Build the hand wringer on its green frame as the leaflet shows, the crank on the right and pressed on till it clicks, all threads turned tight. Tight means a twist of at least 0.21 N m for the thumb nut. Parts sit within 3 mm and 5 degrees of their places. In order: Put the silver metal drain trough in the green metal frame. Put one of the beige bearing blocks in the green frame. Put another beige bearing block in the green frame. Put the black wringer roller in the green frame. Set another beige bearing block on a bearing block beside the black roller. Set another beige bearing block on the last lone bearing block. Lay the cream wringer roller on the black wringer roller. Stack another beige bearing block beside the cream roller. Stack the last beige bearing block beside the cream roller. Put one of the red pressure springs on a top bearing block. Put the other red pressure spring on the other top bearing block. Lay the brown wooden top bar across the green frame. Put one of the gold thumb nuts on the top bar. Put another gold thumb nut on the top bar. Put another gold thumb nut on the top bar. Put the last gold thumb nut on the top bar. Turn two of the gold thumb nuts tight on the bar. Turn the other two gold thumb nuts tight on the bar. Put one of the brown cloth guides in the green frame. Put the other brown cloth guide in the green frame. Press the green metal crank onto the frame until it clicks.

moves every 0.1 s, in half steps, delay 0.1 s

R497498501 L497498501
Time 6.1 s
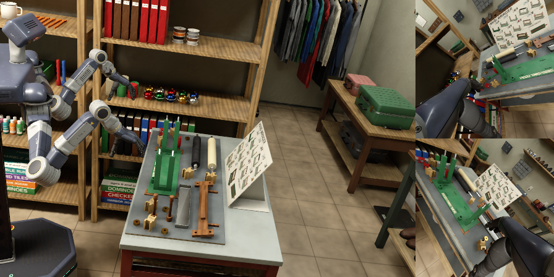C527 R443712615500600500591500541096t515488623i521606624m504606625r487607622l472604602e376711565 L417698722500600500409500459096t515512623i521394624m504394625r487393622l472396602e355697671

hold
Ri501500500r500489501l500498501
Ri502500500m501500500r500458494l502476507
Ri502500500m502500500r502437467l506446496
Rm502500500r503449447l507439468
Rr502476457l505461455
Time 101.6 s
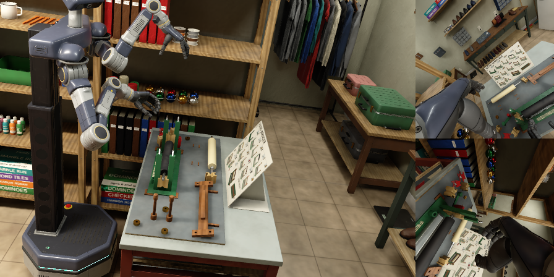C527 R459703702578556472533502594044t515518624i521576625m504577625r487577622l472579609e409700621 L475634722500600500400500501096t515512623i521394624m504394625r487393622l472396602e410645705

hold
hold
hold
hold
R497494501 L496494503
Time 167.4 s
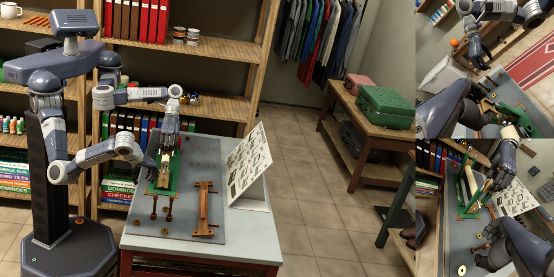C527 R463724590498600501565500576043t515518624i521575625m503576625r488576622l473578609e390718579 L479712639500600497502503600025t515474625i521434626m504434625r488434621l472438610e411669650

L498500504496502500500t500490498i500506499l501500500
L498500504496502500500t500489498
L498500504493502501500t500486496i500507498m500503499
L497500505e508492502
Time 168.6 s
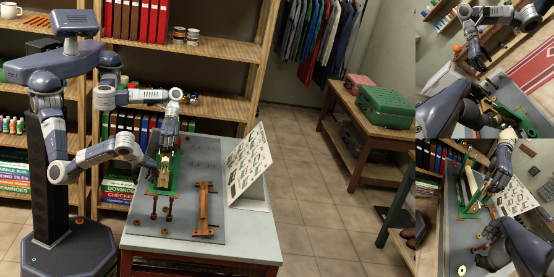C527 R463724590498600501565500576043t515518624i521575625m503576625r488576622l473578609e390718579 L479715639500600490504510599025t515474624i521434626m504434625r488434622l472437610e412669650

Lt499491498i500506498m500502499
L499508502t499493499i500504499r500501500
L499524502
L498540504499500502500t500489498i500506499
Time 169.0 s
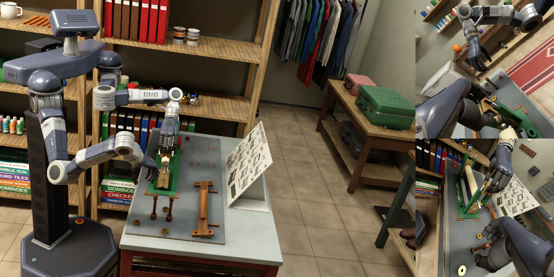C527 R463724590498600501565500576043t515518624i521575625m503576625r488576622l473578609e390718579 L479716639500600490504510599026t514475625i521434626m504434625r487434622l472437610e412670650

L498552504t500489497e508522502
L501552503t500491498i500505499l500500499
L499540502498500499500t500492498
L498528504
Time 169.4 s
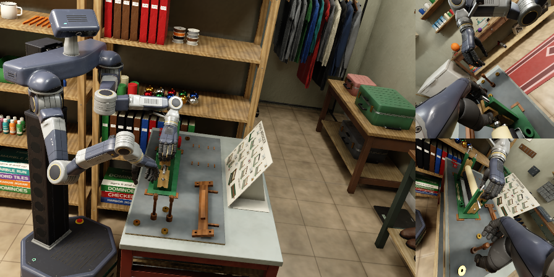C527 R463724590498600501565500576043t515518624i521575625m503576625r488576622l473578609e390718579 L479728639499599489504511599026t514475625i521434626m504434625r487434622l472437609e412675650

L498520504m500502500
L498512504t500496499i500502499m500501500
Lt500499500i500499500m500500499r500501500
Lt500501500i500498500m500498500r500498500l500498500
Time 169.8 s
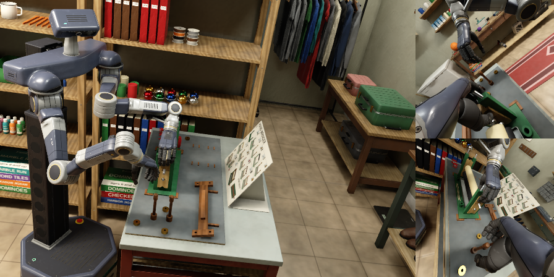C527 R463724590498600501565500576043t515518624i521575625m503576625r488576622l473578609e390718579 L479731639499599489504511599027t514476625i521434626m504434625r487434622l472437609e412677651

Lt500503500i500497500m500497500r500497500l500497500
Lt500504500i500496500m500496500r500495500l500495500
Lt500507500i500491500m500493500r500492500l500488500
Lt500504500i500493500l500488500
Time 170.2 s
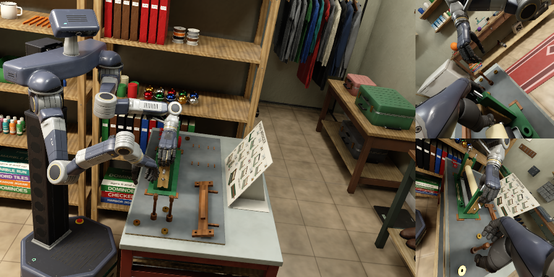C527 R463724590498600501565500576043t515518624i521575625m503576625r488576622l473578609e390718579 L479731639499599489504511599034t514479625i521430626m504430625r487430622l472433609e412677651

Lt501502500i500496500
Ll501497500
hold
L498486504
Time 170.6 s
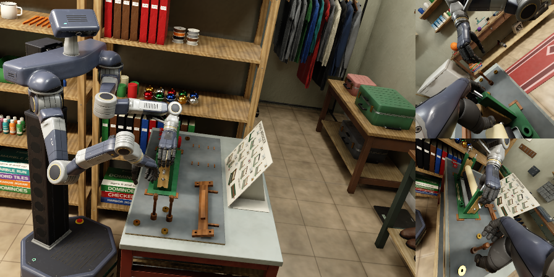C527 R463724590498600501565500576043t515518624i521575625m503576625r488576622l473578609e390718579 L479731639499599489504511599043t515482625i521424626m504425625r487424622l472422609e412677651

L499464506i500501500
L500444509e507466499
L500430509
L500420509
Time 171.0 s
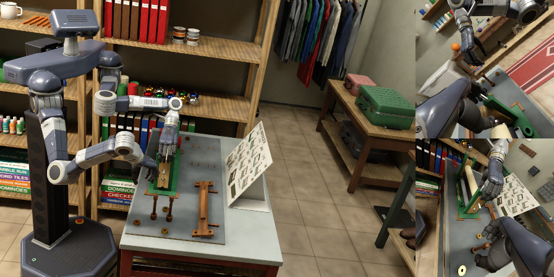C527 R463724590498600501565500576043t515518624i521575625m503576625r488576622l473578609e390719578 L479720640499599489504511599042t515482625i521425626m504425625r487424622l472422609e412671650

L498418508e505454503
L499430506e503448504
L500448504e504462504
L501468503
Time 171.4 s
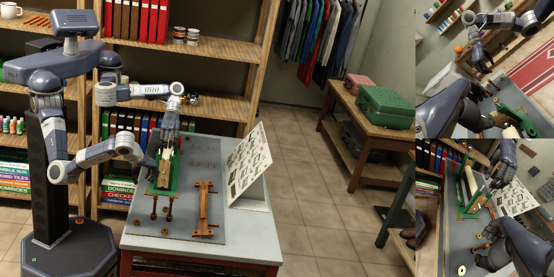C527 R463724590498600501565500576043t515518624i521575625m503576625r488576622l473578609e390718579 L479705641500599489504511599042t515482625i521425626m504425625r487424622l472422609e413661651

L499486502
hold
hold
L498498504
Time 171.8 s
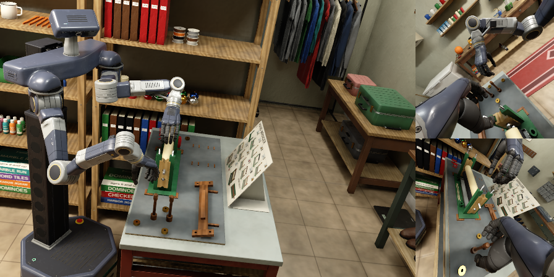C527 R463724590498600501565500576043t515518624i521575625m503576625r488576622l473578609e390719579 L479703641499599489504511599042t515482625i521425626m504425625r487424622l472422609e413661651

L498498504500498500500
L501496503499496502500
L503494504499492502500
L505494507496486503500e503506499
L507490508496482504500e501510498
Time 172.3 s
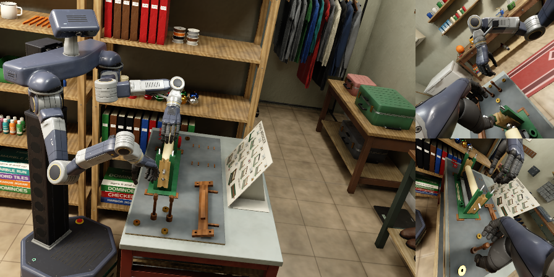C527 R463724590498600501565500576043t515518624i521575625m503576625r488576622l473578609e390718579 L480702641499599489499511599042t515482625i521425626m504425625r487424622l472422609e413661651

L511488510496478504500e503510499
L513484511493472505500e498506499
L514480512490470506500e503510499
L521478517489468508500e507514499
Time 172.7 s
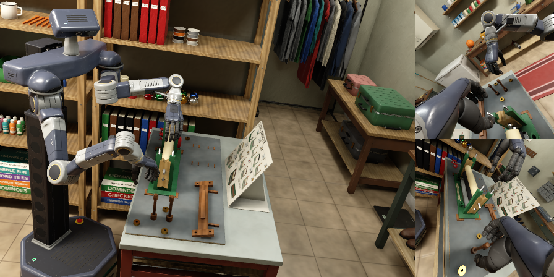C527 R463724590498600501565500576043t515518624i521575625m503576625r488576622l473578609e390719579 L482699643497599483479516597042t515482625i521425626m504425625r487424622l472422609e413663651

L527476522489464508500e515518501
L530472524485462508500e520528501
L531468527482460509500e525530504
L530464529479460510500e523530503
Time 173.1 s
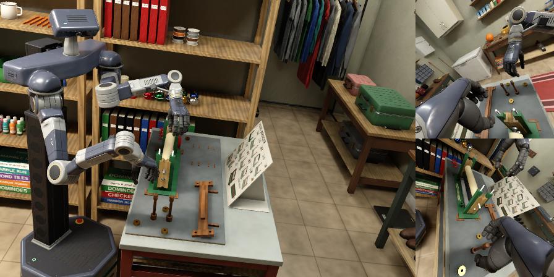C527 R463724590498600501565500576043t515518624i521575625m503576625r488576622l473578609e390718579 L490692647497596471449524583042t515482625i521425626m504425625r487424622l472422609e416668651

L530458529478458509500e524528505
Re504500497 L530452529475458510500e524530505
L528448530470460510500e529532510
Re502498501 L525442530467462508500e529534510
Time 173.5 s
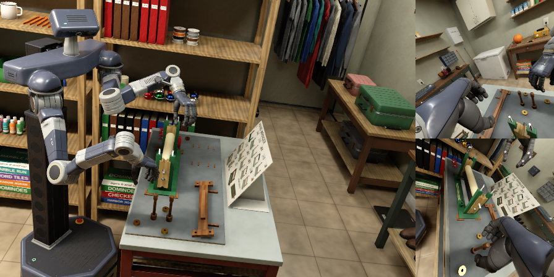C527 R463724590498600501565500576043t515518624i521575625m503576625r488576622l473578609e390718579 L496683652501589455427531560042t515482625i521425626m504425625r487424622l472422609e421674652

L521438530462462508500e528538512
L512434529460466509500e529536514
L505430525458472508500e529534517
L496426494459490506500e532540521
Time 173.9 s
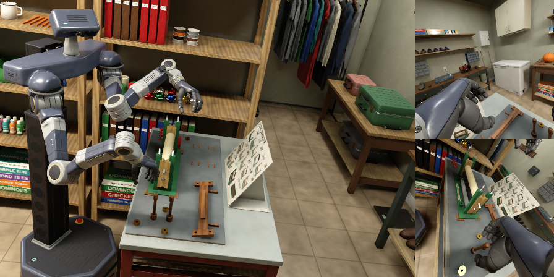C527 R463724590498600501565500576043t515518624i521575625m503576625r488576622l473578609e390718579 L501666657513571430411539524042t515482625i521425626m504425625r487424622l472422609e427682655

L484428447466516505500e534542522
L472442419474534512500e537540525
L460460410479542519500e538538530
L448478416484546528500e538540535
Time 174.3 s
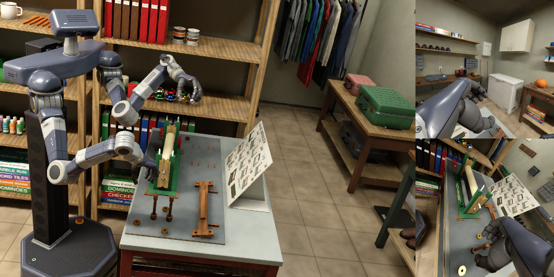C527 R463724590498600501565500576043t515518624i521575625m503576625r488576622l473578609e390718579 L496653644496556417413538531042t515482625i521425626m504425625r487424622l472422609e436691661

L438498427491548536500e537542539
L435514438498548544500e534540539
L434528449503546551500e531538540
L437538461510544556500e529540544
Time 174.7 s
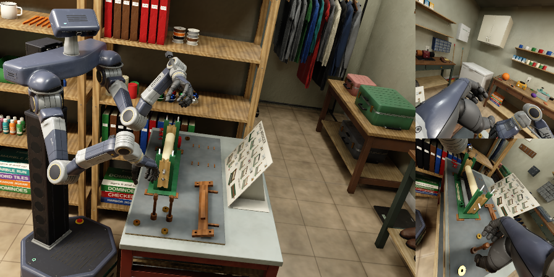C527 R463724590498600501565500576043t515518624i521575625m503576625r488576622l473578609e390718579 L481654628452545424421515559042t515482625i521425626m504425625r487424622l472422609e443700670

L457520483511528528500e537526547
L487490504506506479500e546508550
L500476513504496448500e552498553
L499480511505496440500e551494555
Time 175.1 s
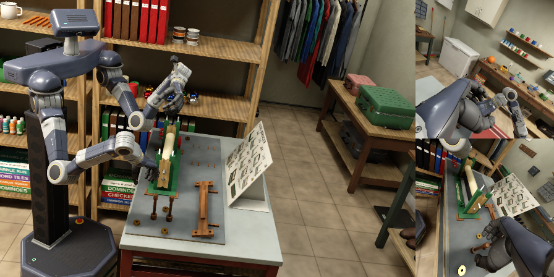C527 R463724590498600501565500576043t515518624i521575625m503576625r488576622l473578609e390719579 L473656625440548436430507571042t515482625i521425626m504425625r487424622l472422609e452703681

L496490507508498444500e546494556
L496500504511502447500e542494559
L494510504512504450500e538494562
L492520503513504453500e532494561
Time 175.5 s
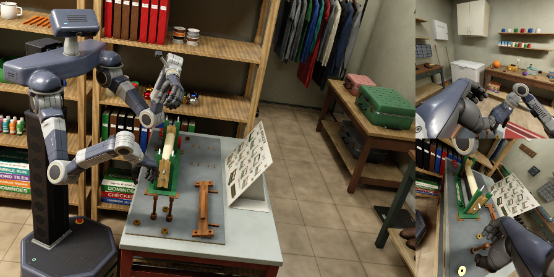C527 R463724590498600501565500576043t515518624i521575625m503576625r488576622l473578609e390719579 L474656626467573441438530572042t515482625i521425626m504425625r487424622l472422609e462701694

L490530502515506456500e528494561
L491536504517508462500e526492560
L500534518518510469500e527484567
L511528537521508477500e528472577
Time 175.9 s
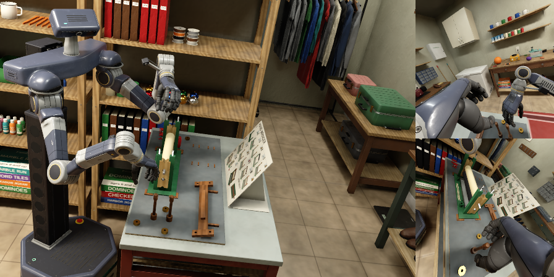C527 R463724590498600501565500576043t515518624i521575625m503576625r488576622l473578609e390718579 L473664627490587452453538580042t515482625i521425626m504425625r487424622l472422609e468699708

L517526551522506482500e527466581
L517528555522506487500e520466584
L518530554523504489500e513468576
L516532553521502493500e506470572
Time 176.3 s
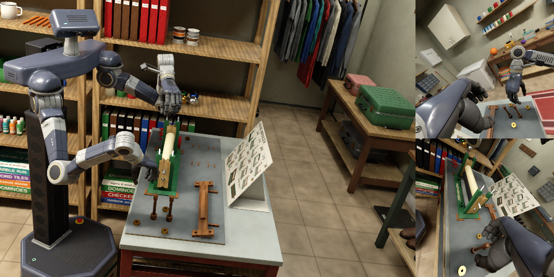C527 R463724590498600501565500576043t515518624i521575625m503576625r488576622l473578609e390718579 L478672640501596470463528588042t515482625i521425626m504425625r487424622l472422609e473691726

L514534552521502495500e502474572
L514534552520502496500e498472562
L512532548520500501500e496474556
L511530546517500502500e494474548
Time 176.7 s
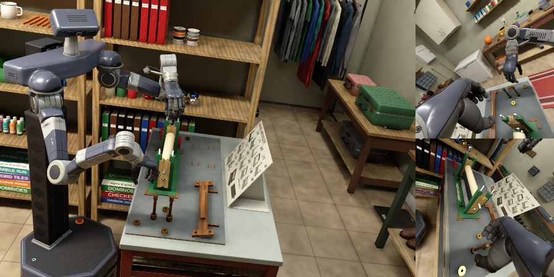C527 R463724590498600501565500576043t515518624i521575625m503576625r488576622l473578609e390719579 L481679650503599484464516592042t515482625i521425626m504425625r487424622l472422609e473685740

L510528543514500503500e491480545
L505524538513500502500e491482540
L504520533513498502500e493482532
L504516529510498503500e493486528
